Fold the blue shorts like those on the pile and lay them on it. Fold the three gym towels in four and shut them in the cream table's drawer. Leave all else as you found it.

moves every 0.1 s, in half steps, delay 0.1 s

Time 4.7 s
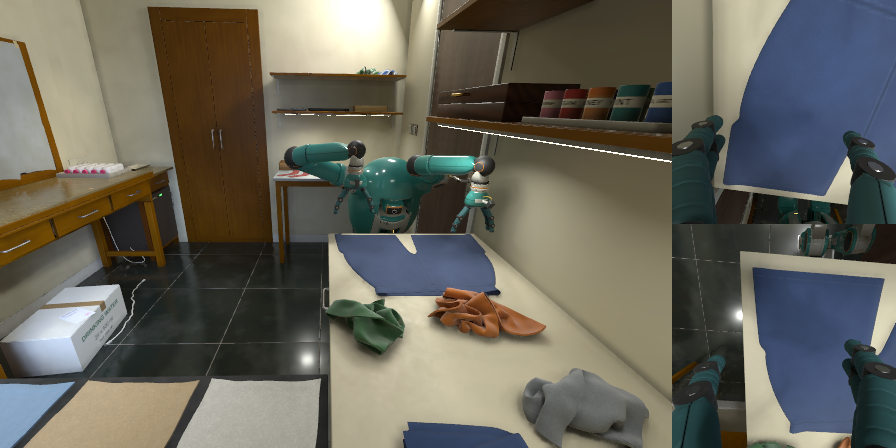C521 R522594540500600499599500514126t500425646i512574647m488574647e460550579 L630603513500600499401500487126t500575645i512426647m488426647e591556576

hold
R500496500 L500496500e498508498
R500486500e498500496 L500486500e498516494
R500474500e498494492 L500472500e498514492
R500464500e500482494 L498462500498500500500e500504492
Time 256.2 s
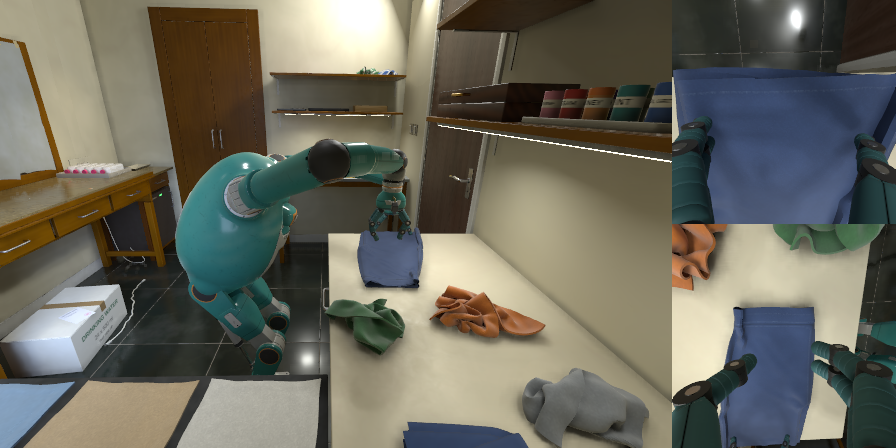C521 R545593474500600500400500499059t500461645i512538647m488538647e497527417 L567626561500600500600500495126t500586640i512416642m488416642e513565614

hold
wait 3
L500508500
L500514500
L500518500
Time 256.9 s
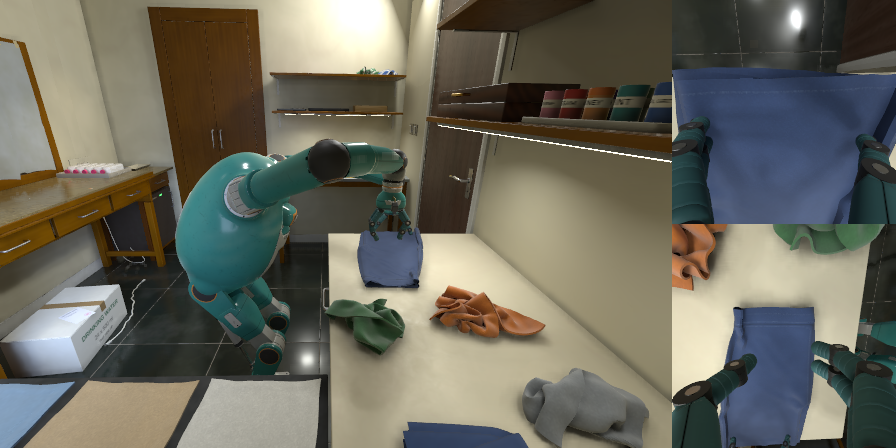C521 R545593474500600500400500499059t500461645i512538647m488538647e497527417 L567627561500600500600500495126t500586640i512415642m488415642e513565614

L500516500500500498500
L500512500
L500508500
L500506500
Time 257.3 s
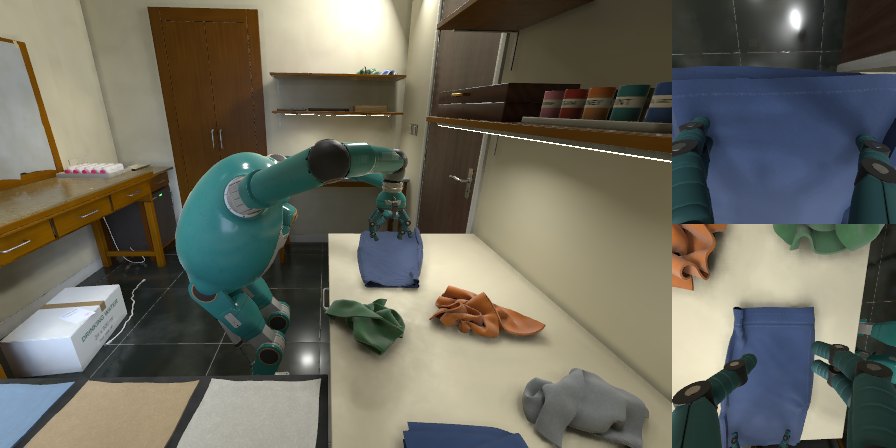C521 R545593474500600500400500499059t500461645i512538647m488538647e497527417 L567630561501600500600499495126t500586640i512415642m488415642e513567614

L500506500
L500506500
L500506500
L500506500
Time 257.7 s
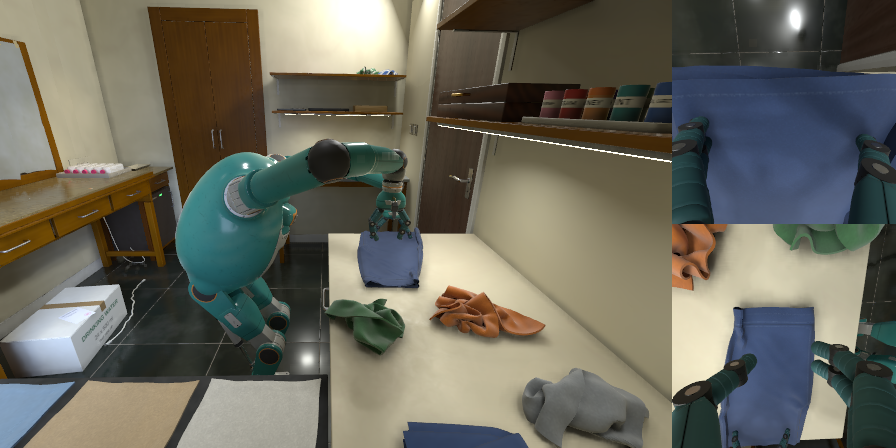C521 R545593474500600500400500499059t500461645i512538647m488538647e497527417 L567631561501600500600499495126t500586640i512414641m488414641e513568614

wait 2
L498506504
L498506506
L500506508
L500506512
L500504514
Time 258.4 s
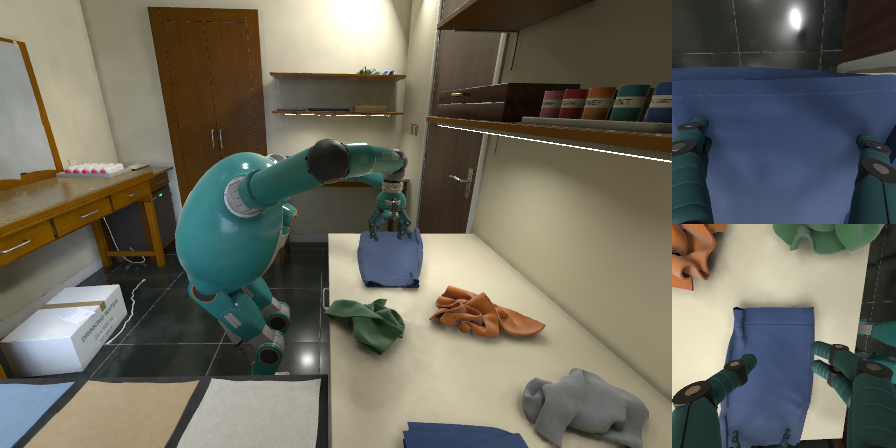C521 R545593474500600500400500499059t500461645i512538647m488538647e497527417 L567631561501600499600499494126t500587639i512414641m488414641e512568614

L500504512
L500506510
L500504510
L500504512
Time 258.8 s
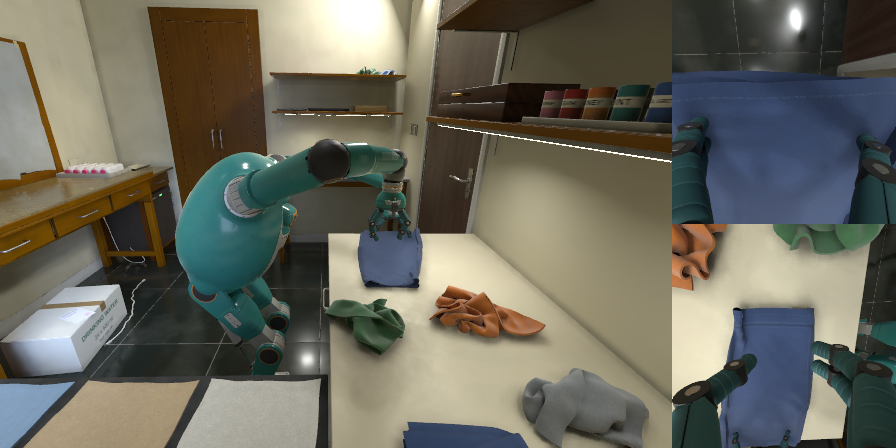C521 R545593474500600500400500499059t500461645i512538647m488538647e497527417 L567631563501600499600499495126t500587639i512414641m488413641e512568615

L500506512
L500504512
L500504512
hold
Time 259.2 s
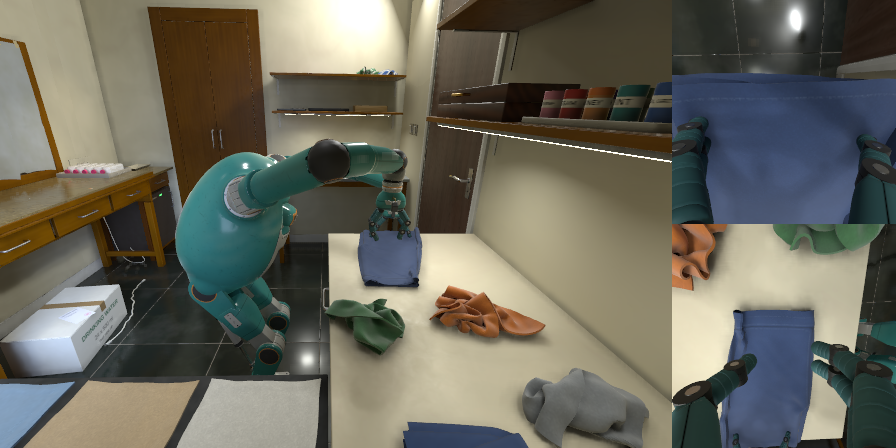C521 R545593474500600500400500499059t500461645i512538647m488538647e497527417 L567631565501600499600499495126t500587639i512414641m488413641e511568616

hold
hold
L500504510
L500504516
L500504518
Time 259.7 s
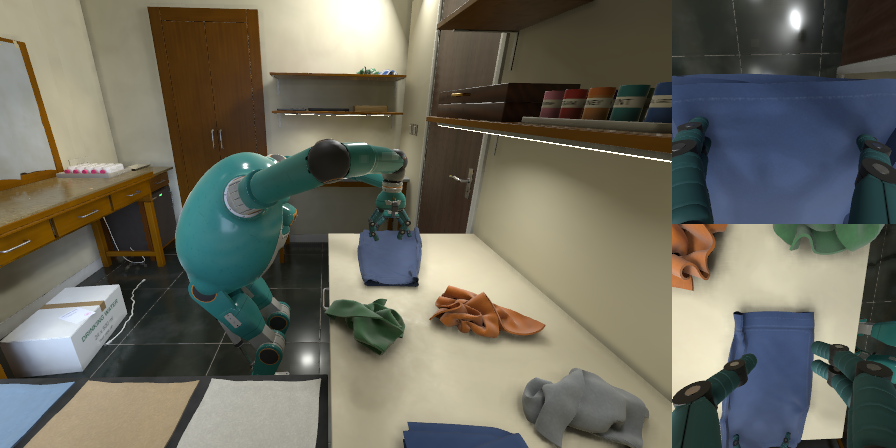C521 R545593474500600500400500499059t500461645i512538647m488538647e497527417 L567631566501600499600499495126t500587639i512414641m488413641e511568617

L500504516
L498504516e498494508
L498504516
L500504516
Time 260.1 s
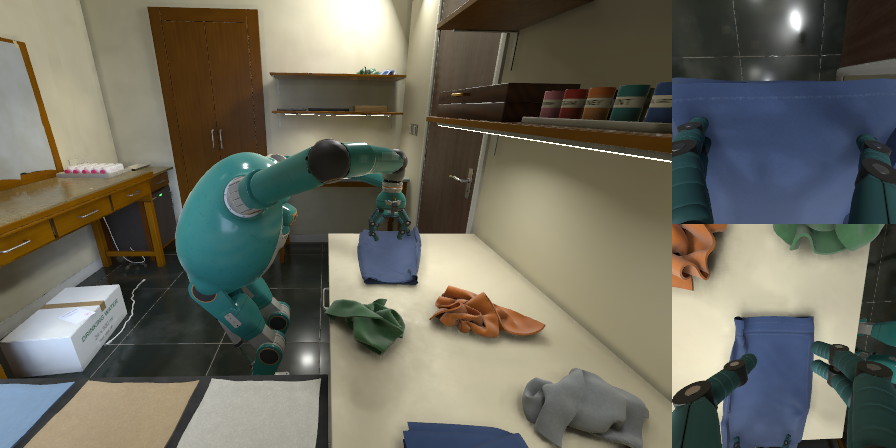C521 R545593474500600500400500499059t500461645i512538647m488538647e497527417 L566631569501600499600499495126t500587639i512414641m488413641e510567619

L500504516
L500504516
L500504516
L500504516
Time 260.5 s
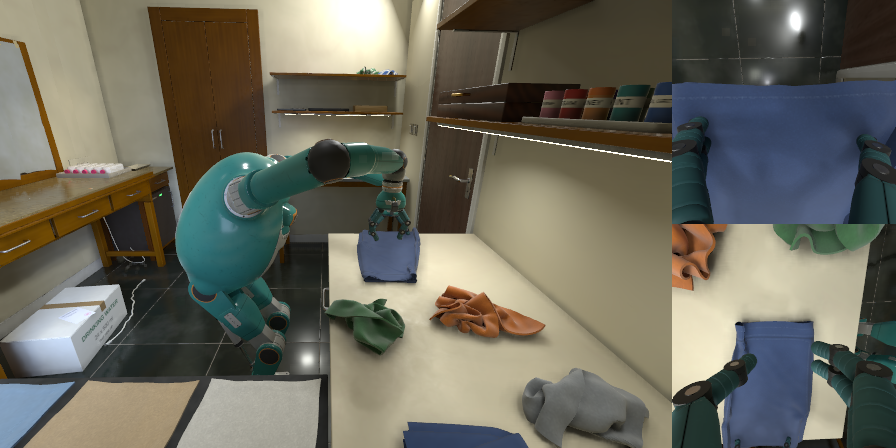C521 R545593474500600500400500499059t500461645i512538647m488538647e497527417 L566631572501600500600499495126t500587639i512414641m488413641e509567621

L500504514
L500504510
hold
hold
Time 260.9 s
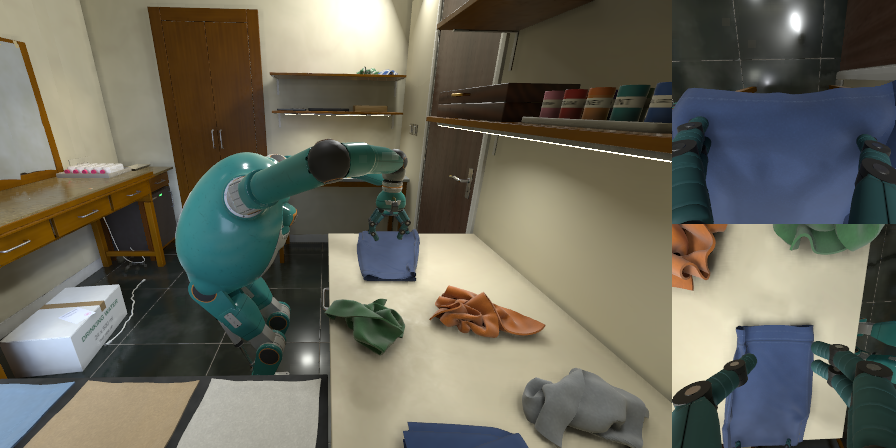C521 R545593474500600500400500499059t500461645i512538647m488538647e497527417 L566631574501600500600499495126t500587639i512414641m488413641e508566622

hold
hold
L500488502
L500470502
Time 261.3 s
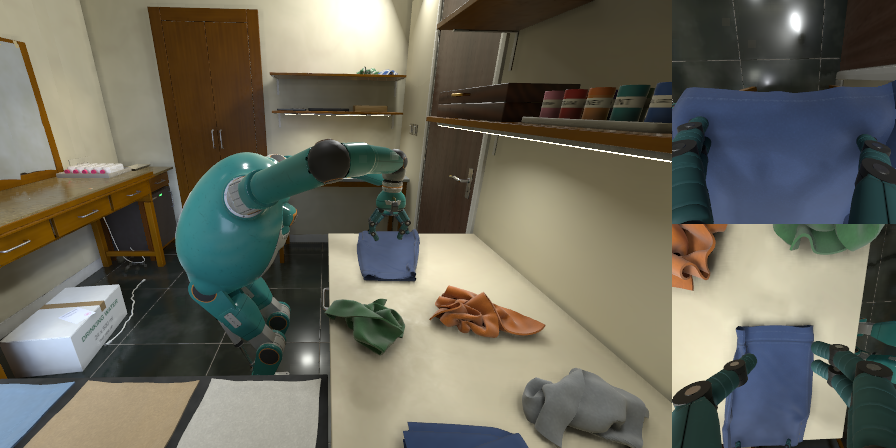C521 R545593474500600500400500499059t500461645i512538647m488538647e497527417 L566631574501600500600499495126t500587639i512414641m488413641e508566622

L500460500
L500456502
L500450512
L499446524
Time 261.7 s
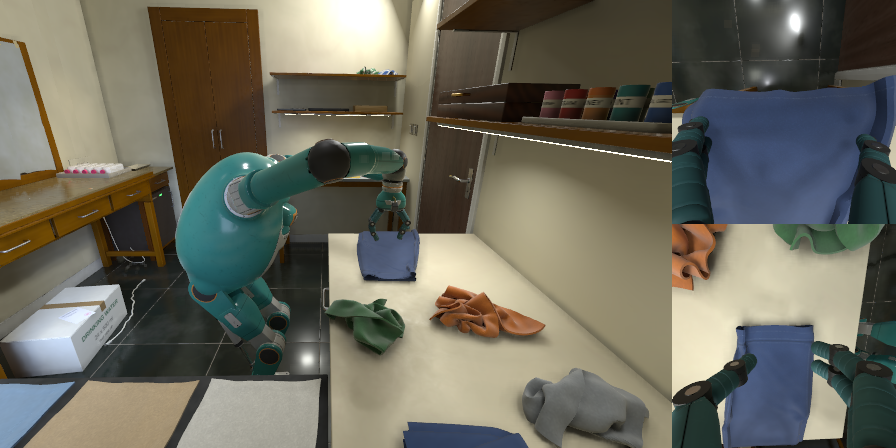C521 R545593474500600500400500499059t500461645i512538647m488538647e497527417 L566624574501600500600499495126t500586640i512414641m488414641e508563623

L499444528
L499444530e490466514
L499444530
L501442530
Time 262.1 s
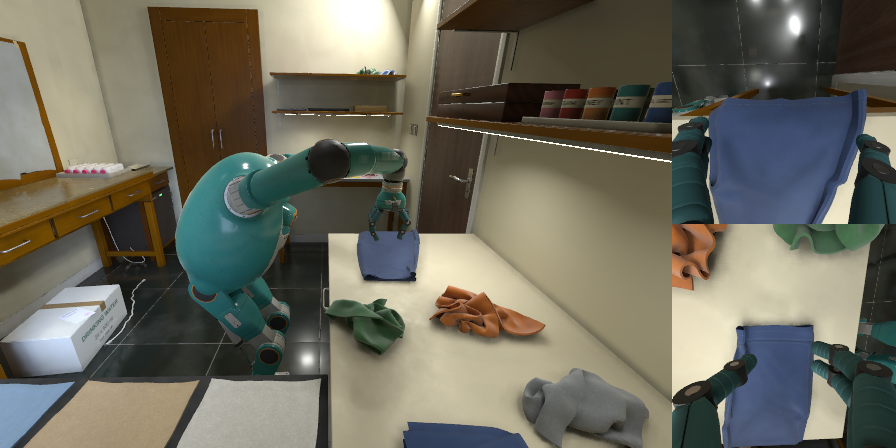C521 R545593474500600500400500499059t500461645i512538647m488538647e497527417 L566612580501600500600499494126t500586640i512414641m488414641e506557626

L501442530
L499448528
L500468516
L500490506
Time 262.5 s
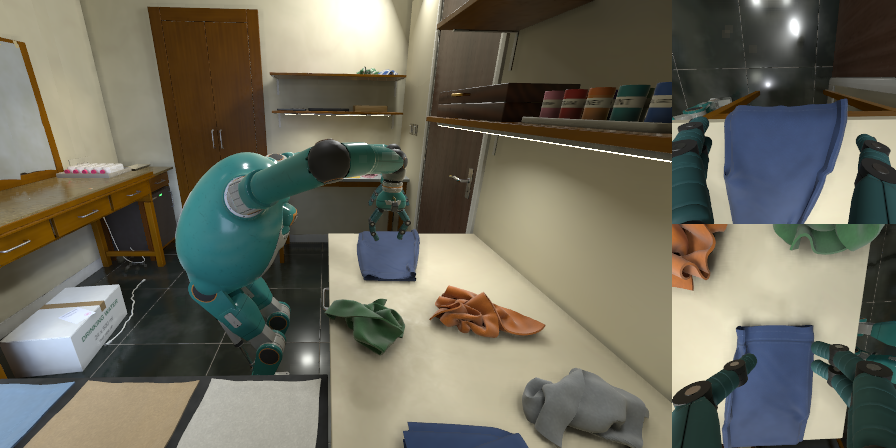C521 R545593474500600500400500499059t500461645i512538647m488538647e497527417 L566599587501600500600499494126t500586640i512414641m488414641e504551629

hold
hold
hold
hold
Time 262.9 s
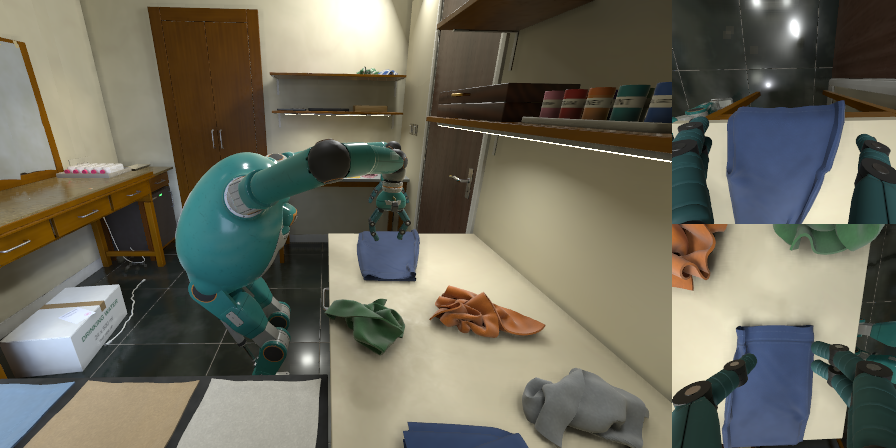C521 R545593474500600500400500499059t500461645i512538647m488538647e497527417 L566598587501600500600499494126t500586640i512414641m488414641e504551629

hold
B498502499
B496505495
B494509491
B491513488
B488517484
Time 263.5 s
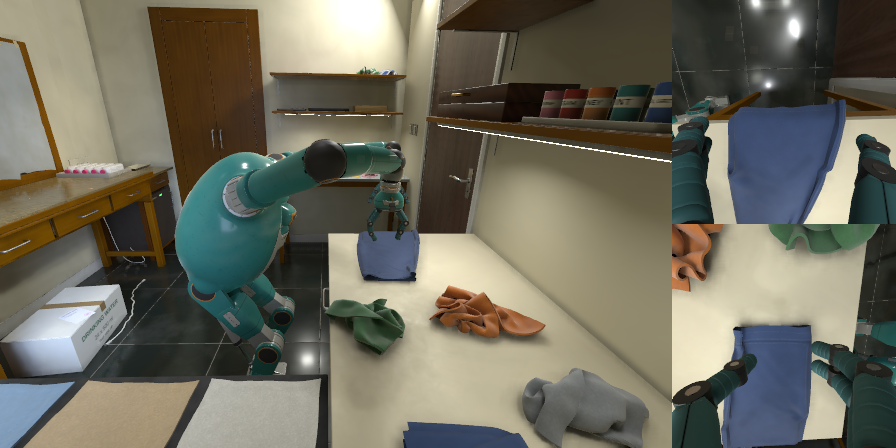C521 R543593474500600500400500500059t500461645i512538647m488538647e494527418 L566598587501600500600499493126t500586640i512414641m488414641e504551629

B485521481
B483525478
B481528474
B480531471
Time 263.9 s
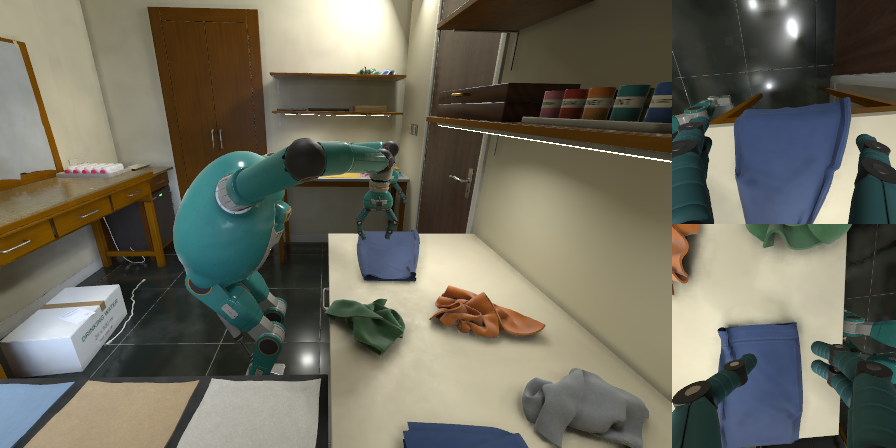C521 R535593476500600500400500505059t500461645i512538647m488538647e482527423 L563598588501600500599499488126t500586640i512414641m488414641e503551633

B478533470
B476535468
B475537466
B475538465
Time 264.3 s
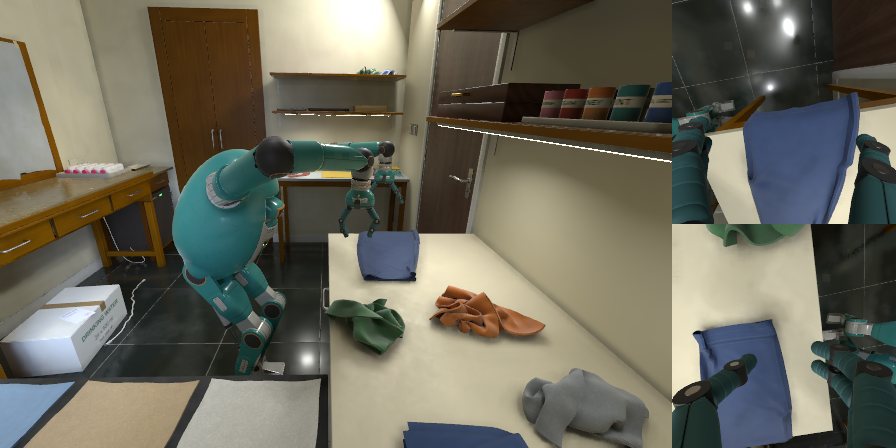C521 R519593480500600500401500515059t500461645i512538647m488538647e463527432 L559598589501600500598499478126t500586640i512414641m488414641e503551639

B475539465
B474539465
B474539465
B475538465
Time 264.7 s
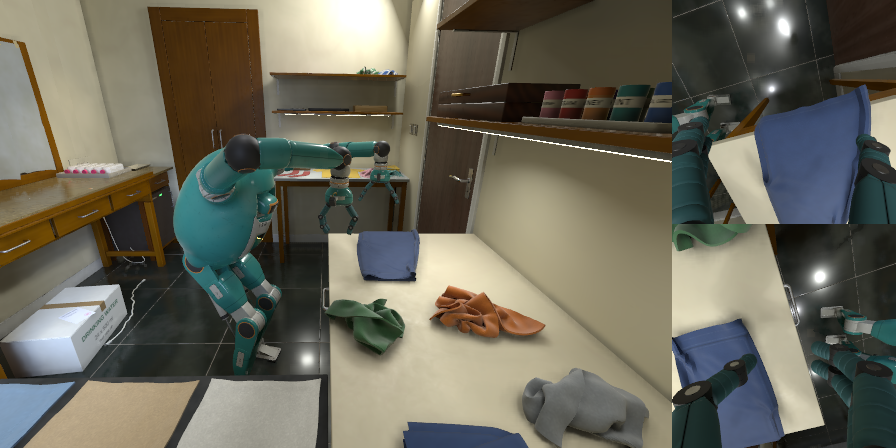C521 R503593487500600500403500525059t500461645i512538647m488538647e442527445 L554598590501600500595499468126t500586640i512414641m488414641e504551647

B476536466
B477534468
B478533470
R500500500 B480530473
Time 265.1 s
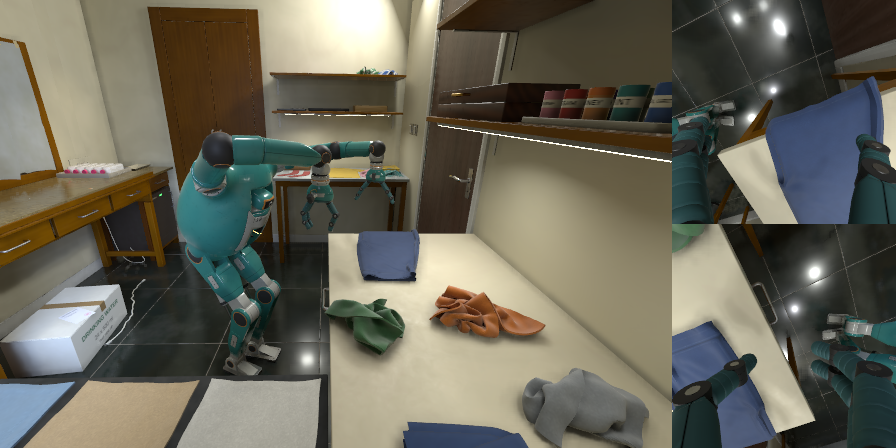C521 R488593495500600500406500535059t500461645i512538647m488538647e423527459 L549598592501600499591499458126t500586640i512414641m488414641e506551653

B481527475
B483524478
B486521481
B489517484
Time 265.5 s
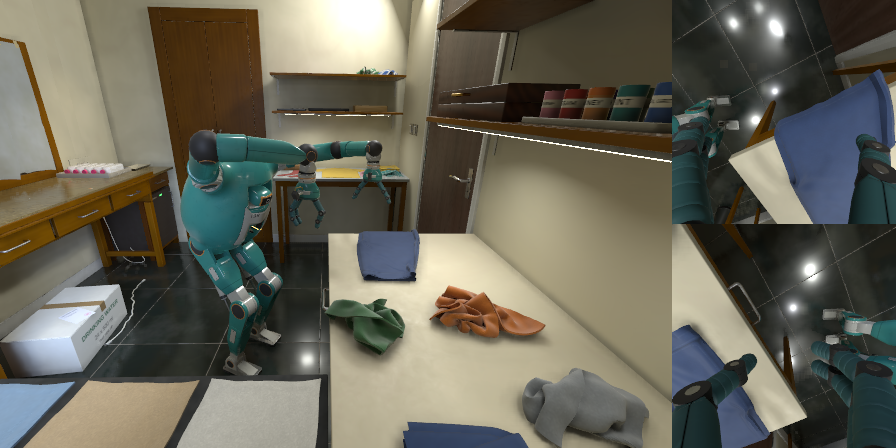C521 R477593502500600500409500542059t500461645i512538647m488538647e410527471 L546598594501600499587499451126t500586640i512414641m488414641e508551658

B491513488
B494509492
B497505496
B499502498
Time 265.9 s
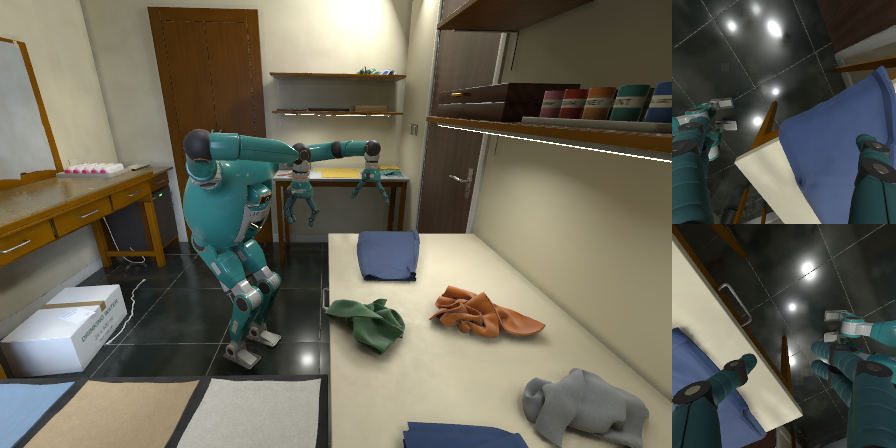C521 R473593505500600500411500546059t500461645i512538647m488538647e404527477 L545598595501600499586499448126t500586640i512414641m488414641e509551661

B499503498
B499506496
B499510493
B498514490
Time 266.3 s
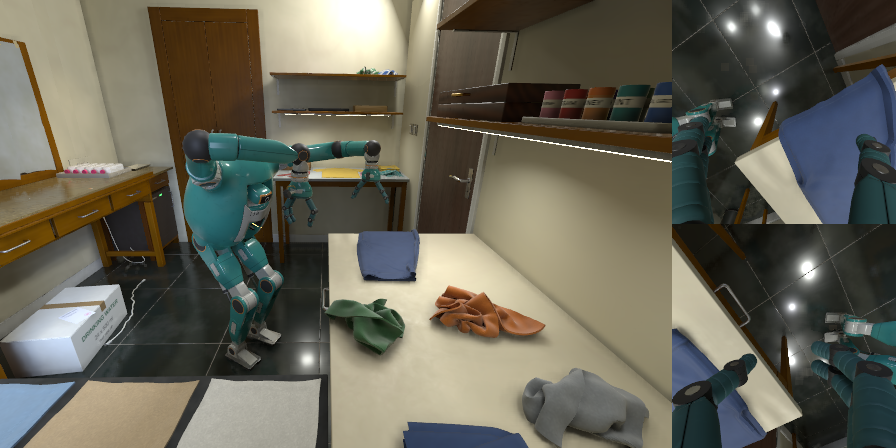C521 R472593506500600500412500547059t500461645i512538647m488538647e403527479 L545598595501600499585499447126t500586640i512414641m488414641e509551661

B497517488
B497520486
B497523484
B496526483
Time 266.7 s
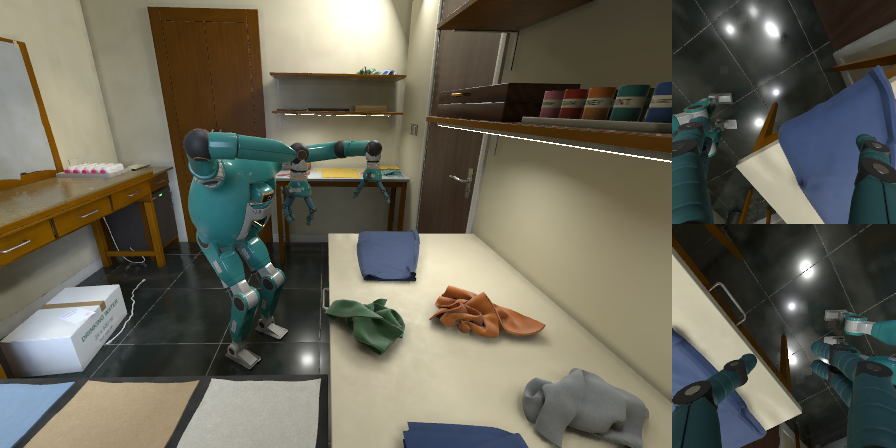C521 R471593510500600500413500550059t500461645i512538647m488538647e401527485 L547598596501600499583499445126t500586640i512414641m488414641e514551664

B496528481
B496530479
B496532477
B496534476
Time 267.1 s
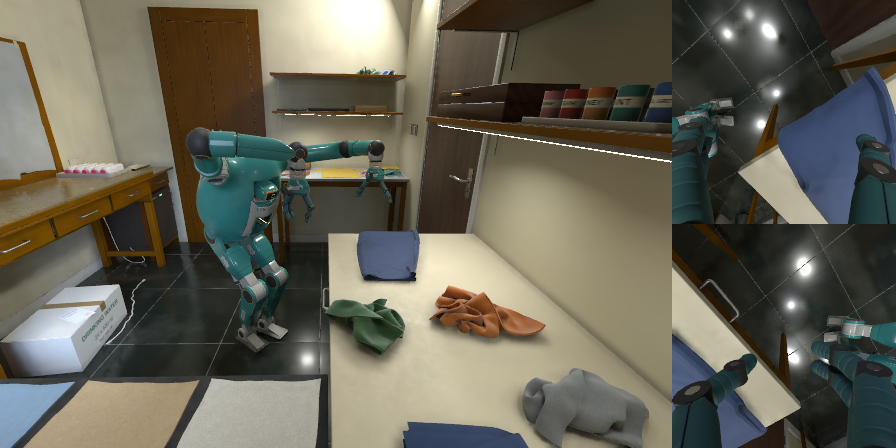C521 R469593517500600500416500555059t500461645i512538647m488538647e398527496 L550598599501600499580499440126t500586640i512414641m488414641e521551668

B495536476
B495537475
B495538474
B495539473
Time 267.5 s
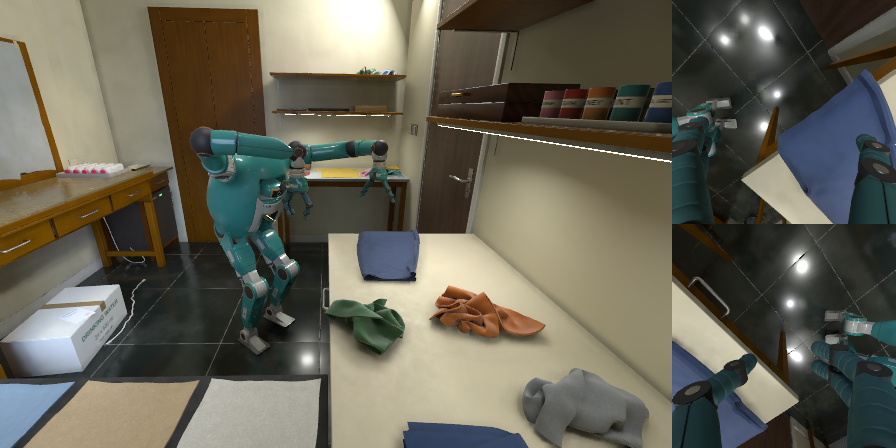C521 R468593525500600500421500561059t500461645i512538647m488538647e395527510 L554598601501600499575499434126t500586640i512414641m488414641e530551672

B495539473
B495539473
B495538474
B495538474
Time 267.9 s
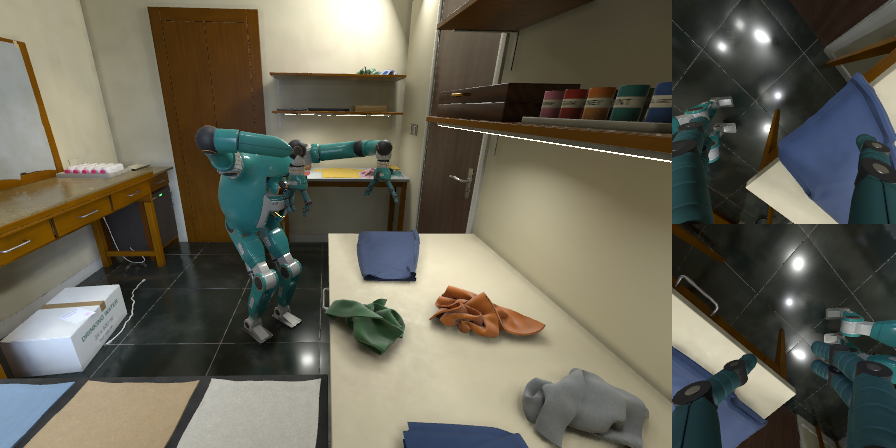C521 R467593534500600500425500566059t500461645i512538647m488538647e393527525 L559598603501600499570499429126t500586640i512414641m488414641e541551676

B495537474
B496536475
B496535476
B496533478
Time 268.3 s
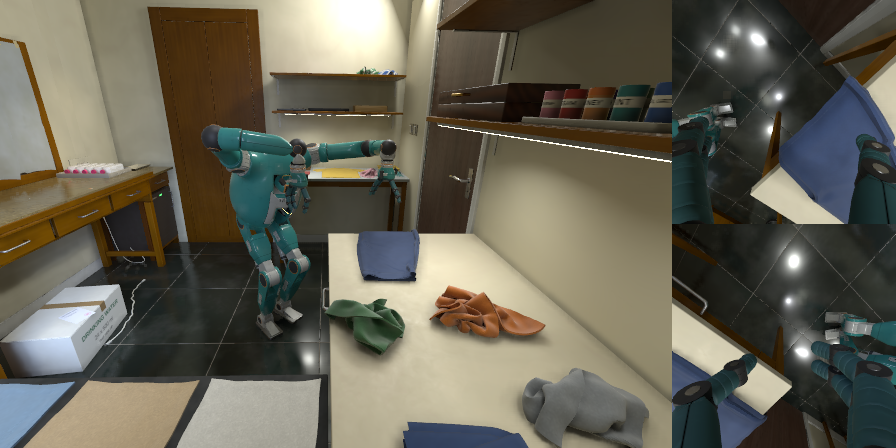C521 R467593544500600500431500573059t500461645i512538647m488538647e392527540 L564598605501600499564499423126t500586640i512414641m488414641e552551678

B496530479
B496528480
B496526482
B497523484
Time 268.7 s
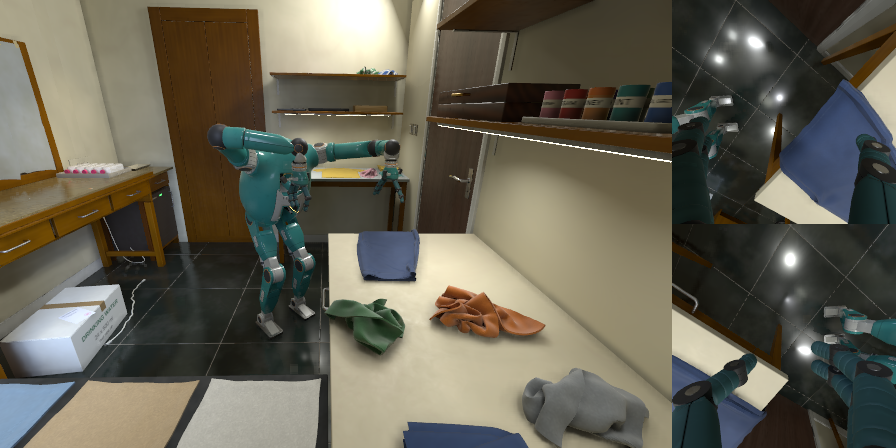C521 R467593551500600500436500577059t500461645i512538647m488538647e393527552 L569598606501600499558499419126t500586640i512414641m488414641e561551680

B497520486
B498517489
B498513491
B498510493
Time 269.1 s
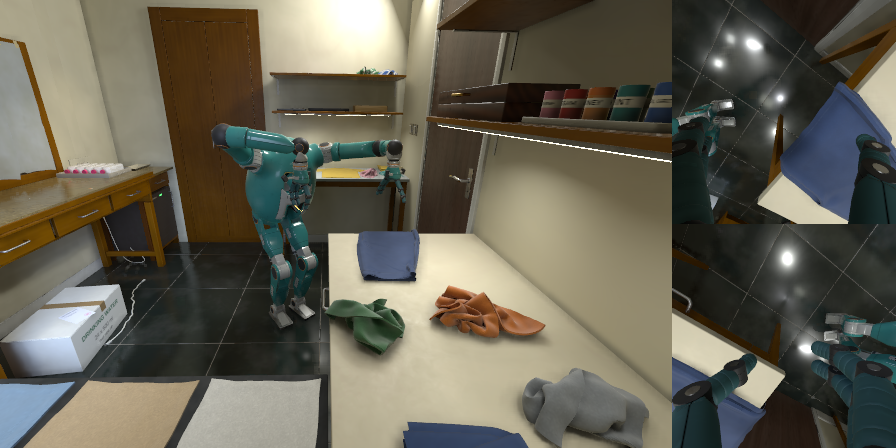C521 R468593557500600500440500580059t500461645i512538647m488538647e394527561 L571598606500600499555499416126t500586640i512414641m488414641e567551681

B499507495
hold
B500502499
B500504498
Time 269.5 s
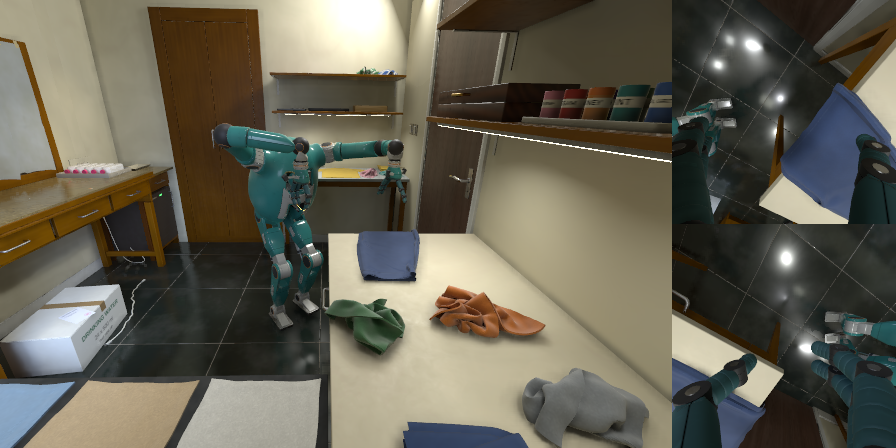C521 R468593558500600500441500581059t500461645i512538647m488538647e394527564 L572598607500600499554499416126t500586640i512414641m488414641e569551681

B501509496
B502513495
B502517494
B502521493
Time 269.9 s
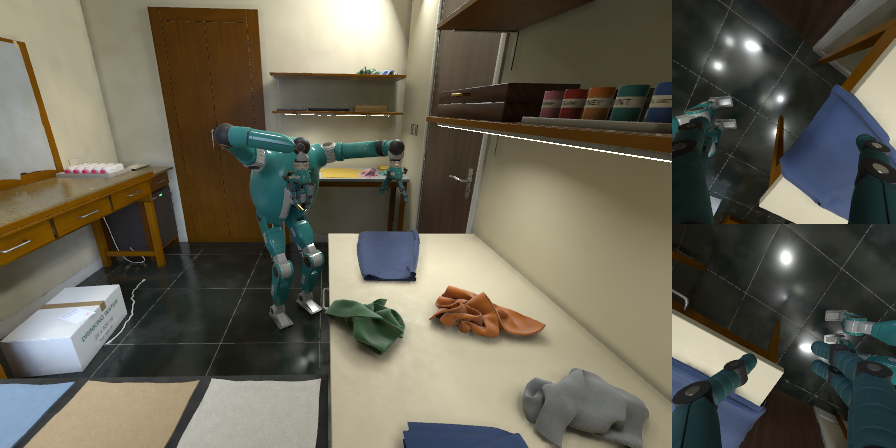C521 R469593559500600500441500581059t500461645i512538647m488538647e395527566 L574598606501600499553499415126t500586640i512414641m488414641e572551681

B503524491
B504527490
B504530489
B504533488
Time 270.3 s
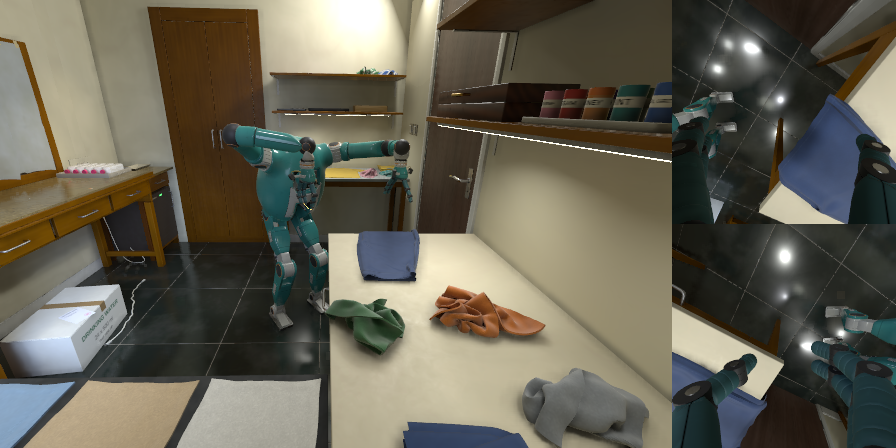C521 R474593563500600500443500582059t500461645i512538647m488538647e401527572 L580598608501600499551499414126t500586640i512414641m488414641e581551683

B504535487
B505536486
B505537486
B505538486
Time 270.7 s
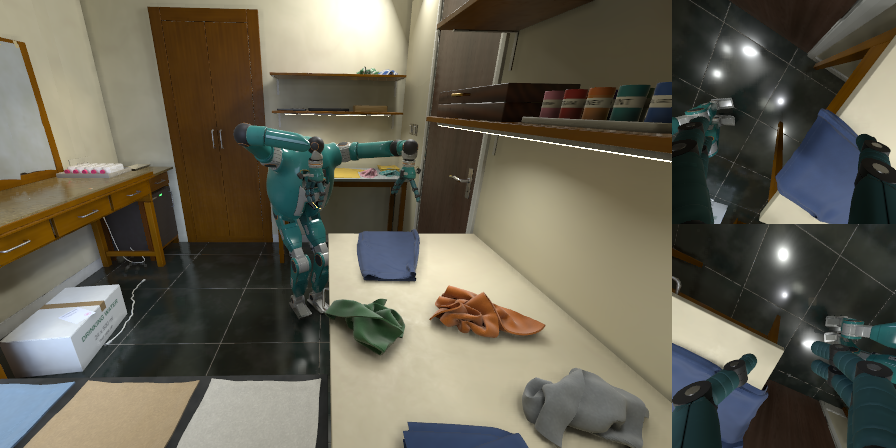C521 R484593570500600500447500585059t500461645i512538647m488538647e410527580 L591598610500600499547499412126t500586640i512414641m488414641e594551684

B505538486
B505537486
B504536486
B504535486
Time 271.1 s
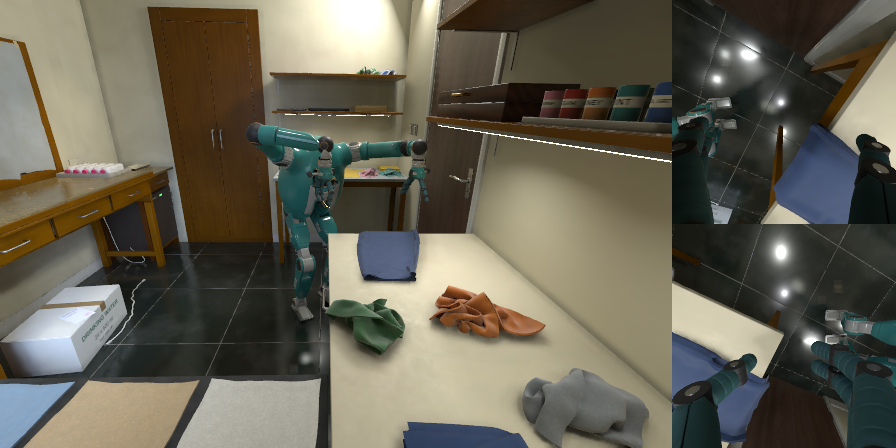C521 R493593575500600500451500587059t500461645i512538647m488538647e420527589 L603598611500600499543499410126t500586640i512414641m488414641e608551686

B504533487
B504531488
B504529490
B504526491
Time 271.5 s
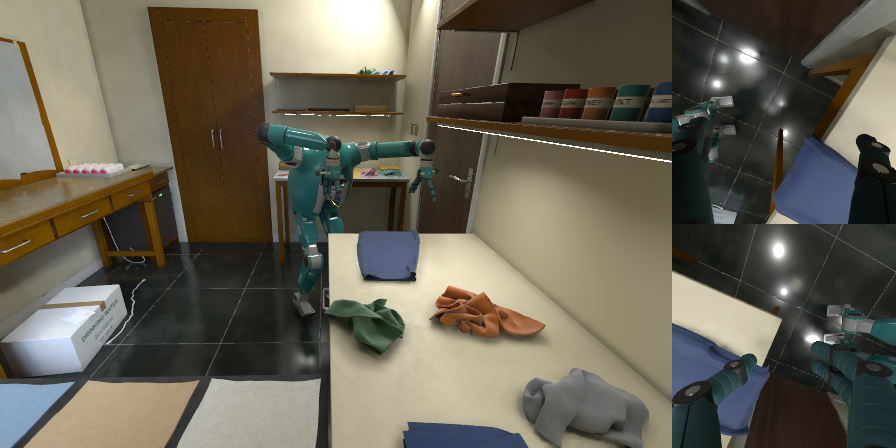C521 R501593580500600500454500589059t500461645i512538647m488538647e429527597 L611598612500600499540499408126t500586640i512414641m488414641e621551686

B503522492
B502519493
B502515494
B501510496
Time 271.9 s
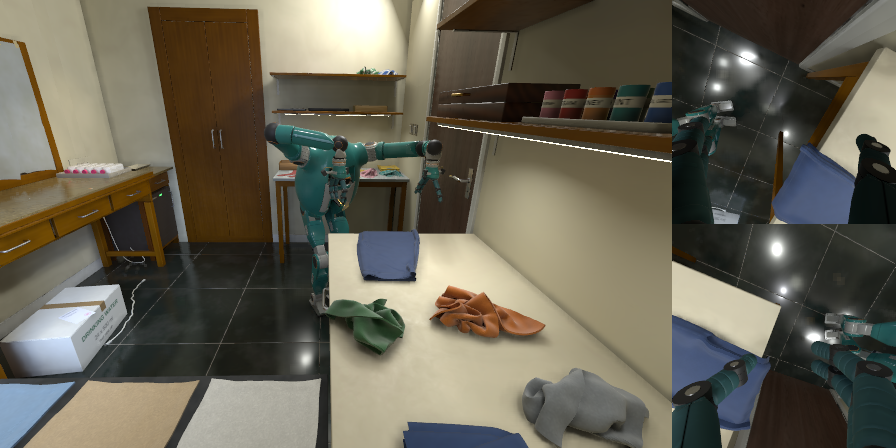C521 R507593583500600500456500590059t500461645i512538647m488538647e436527602 L619598612500600499537499407126t500586640i512414641m488414641e630551686

B500506498
hold
hold
hold
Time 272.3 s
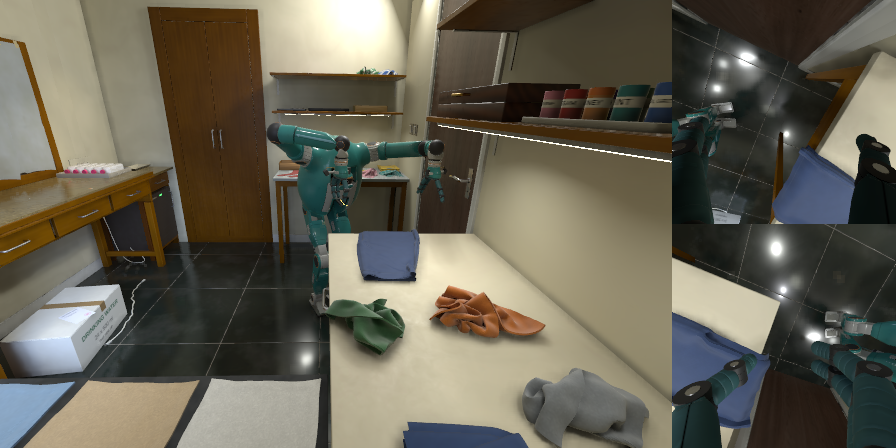C521 R510593584500600500457500590059t500461645i512538647m488538647e438527604 L621598612500600499536499407126t500586640i512414641m488414641e633551686

hold
hold
R503502504498500499500t500499500i500501500 L497502501498500499500t500497502i500507503m500507503
R511512514488502497500t500495500i500505500m500505500 L486508502487504498500t500480506i500521505m500521505
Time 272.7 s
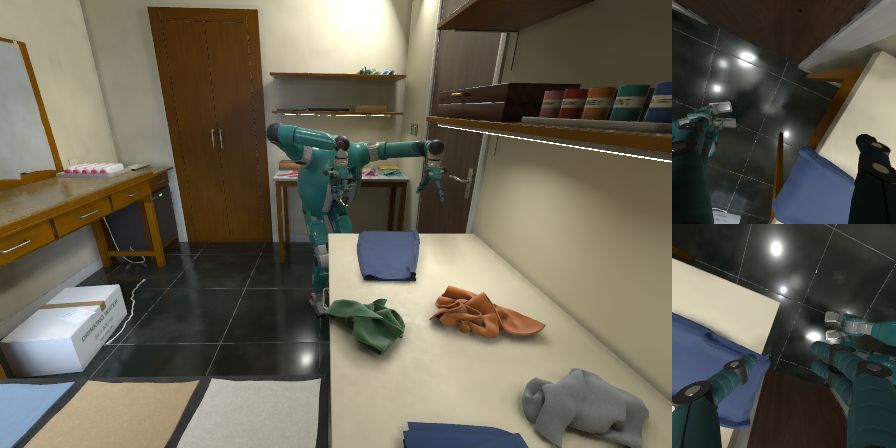C521 R509593584500600500457500590059t500461645i512538647m488538647e438527604 L621598612500600499537499407126t500586640i512414641m488414641e632551686

R521522526477504493500 L476516504477508498500t500477506i500523505m500523505
R526524533470506492500t500496500 L471520506470510497500i500517502m500517502
R527526536471506490500i500502500 L469520505469510496500t500490500i500513500m500513500
R527526536471506490500 L469520505470510497500t500496500i500512500m500512500
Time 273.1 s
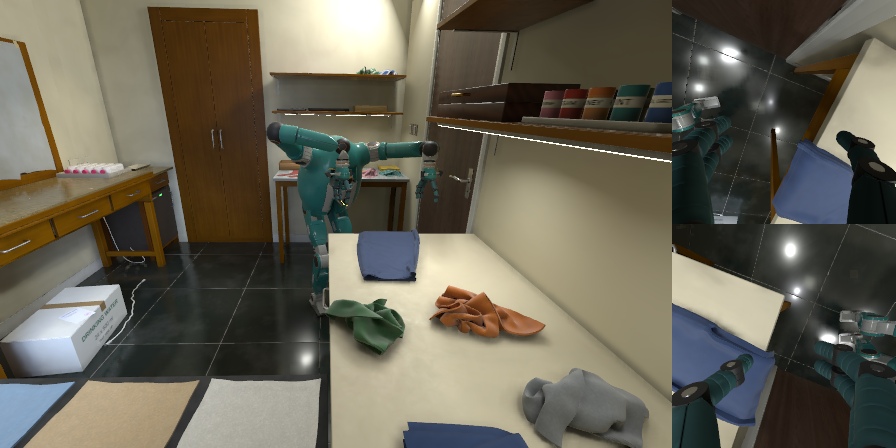C521 R513596588503599488459512591067t500457645i512541647m488542647e438526604 L617600612502599487533487406116t500567645i512435646m488434646e636552693

R526528533471506490500 L467520504470510497500t500497500i500513500m500513500
R526528533471504490500 L469520505470508497500t500497500i500513500m500513500
R526528533470504492500e556496494 L469522505470508497500t500495499i500506500m500506500
R528528534470506492500e570496494 L469522505470510497500t500492499i500506500m500506500
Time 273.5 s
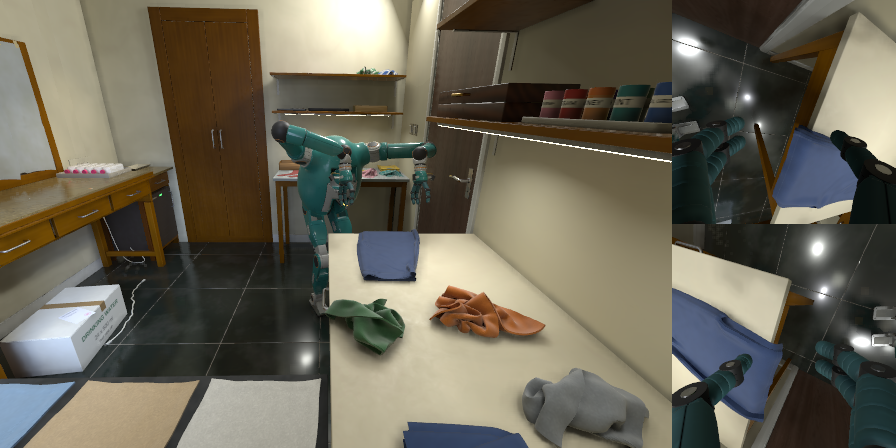C521 R520603596509593464465537586069t500456645i512542647m488543647e444525603 L610605613503592462525462411092t500560646i512451646m488451646e640555703

R528528534471506490500e578500496 L469520505470510497500t500489500
R526528533471506490500 L470520503470510497500t500488500
R526528528471506490500 L470522501470510497500t500497500i500504500m500504500
R523532516471504490500 L476530495470508497500t500489500i500511500m500511500
